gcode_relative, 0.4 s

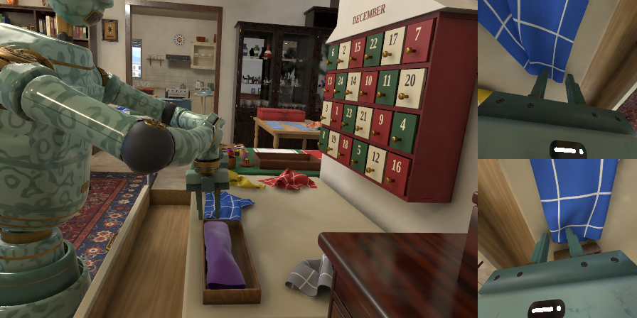R 520 -93 770, 8 -1 -100, 100 0 8, 34. L 529 138 771, -1 -1 -100, -100 1 1, 34. Base. Camera 481 -964 1118, 12 97 -21, 99 -11 6

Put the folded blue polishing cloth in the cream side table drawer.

T1 G91 G1 X-0.3 Y0.1 Z-8.5 A0.0 B-0.6 C0.0 S33.5
T2 G91 G1 X-0.1 Y-0.2 Z-8.1 A0.0 B0.2 C0.0 S34.0
